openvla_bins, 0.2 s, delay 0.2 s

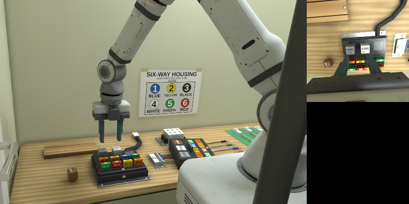R -141 117 869, -7 95 29, 93 -5 37, 46. Base. Camera 488, 7 -95 -30

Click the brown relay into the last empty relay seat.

103 137 105 128 121 127 110 128 128 128
